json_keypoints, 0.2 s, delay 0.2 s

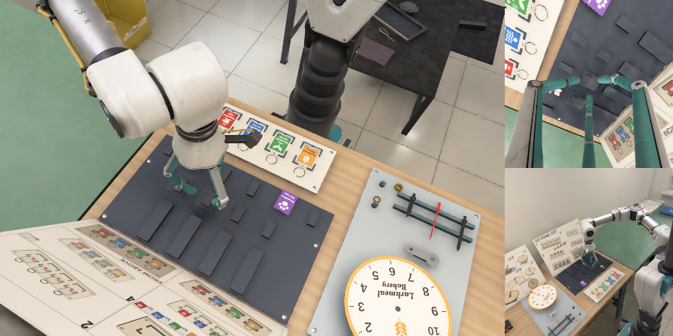R 517 -36 46, 0 0 -100, 100 6 0, 42, tips 0 -28 200, 24 13 200, -23 14 200. Camera 738 167 644, -45 -23 -87, -51 86 4
{"arm": {"points": [517.7, -36.2, 166.3, 486.3, -38.1, 46.4, 548.2, -34.5, 46.2], "thumb": [0.0, -27.5, 199.5], "index": [24.0, 13.3, 199.6], "middle": [-23.4, 14.1, 199.9]}}

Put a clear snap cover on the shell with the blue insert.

{"arm": {"points": [515.8, -35.8, 146.1, 485.3, -36.6, 26.0, 547.4, -34.0, 26.3], "thumb": [0.0, -27.3, 199.2], "index": [24.0, 13.4, 199.6], "middle": [-23.5, 14.2, 199.8]}}
